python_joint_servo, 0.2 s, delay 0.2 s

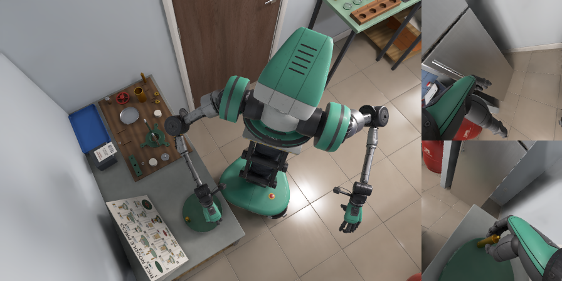R joints 40 53 -73 98 57 -35 0, 432 -151 79, -1 -1 -100, 69 72 -2, 11, tips 16 37 124, 24 64 125, 5 61 124, -10 40 59, -21 39 53. L joints -61 34 34 126 41 -41 10, 234 441 120, -1 0 -100, -98 -17 1, 96, tips 15 12 123, 21 -106 124, 4 -106 125, -13 -107 122, -28 -104 102. Torso joints 440. Base. Camera 619 -23 1609, -35 -18 -92, -35 94 -5
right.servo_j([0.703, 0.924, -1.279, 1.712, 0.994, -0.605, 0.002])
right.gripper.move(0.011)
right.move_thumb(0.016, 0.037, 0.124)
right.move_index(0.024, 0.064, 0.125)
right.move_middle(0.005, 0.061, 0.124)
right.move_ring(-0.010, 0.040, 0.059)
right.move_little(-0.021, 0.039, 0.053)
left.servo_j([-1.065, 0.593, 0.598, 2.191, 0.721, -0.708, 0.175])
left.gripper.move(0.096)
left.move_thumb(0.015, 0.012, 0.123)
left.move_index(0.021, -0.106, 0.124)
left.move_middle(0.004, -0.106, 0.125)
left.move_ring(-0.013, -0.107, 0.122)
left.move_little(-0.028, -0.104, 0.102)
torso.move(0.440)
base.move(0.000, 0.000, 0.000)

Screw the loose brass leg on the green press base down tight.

right.servo_j([0.439, 0.781, -1.041, 1.834, 0.232, -1.025, 1.010])
right.gripper.move(0.000)
right.move_thumb(0.017, 0.053, 0.117)
right.move_index(0.022, 0.054, 0.122)
right.move_middle(0.006, 0.057, 0.123)
right.move_ring(-0.010, 0.041, 0.057)
right.move_little(-0.021, 0.040, 0.052)
left.servo_j([-1.060, 0.596, 0.596, 2.188, 0.719, -0.711, 0.178])
